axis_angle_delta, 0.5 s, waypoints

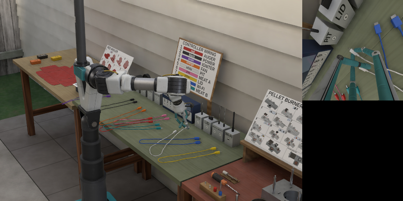R 565 -195 44, 41 7 -91, -89 -16 -42, 39, tips 0 54 154, 10 6 201, -10 6 201. Base. Camera -908 -2318 1330, 46 80 -40, 87 -50 0

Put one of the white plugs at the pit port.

position: 5.4 1.5 0.5; rotation: 0.01 0.01 -1.00 6.2; gripper: 2.3; thumb: 0.0 0.0 0.0; index: -1.6 -0.2 -0.5; middle: 1.6 -0.2 -0.5
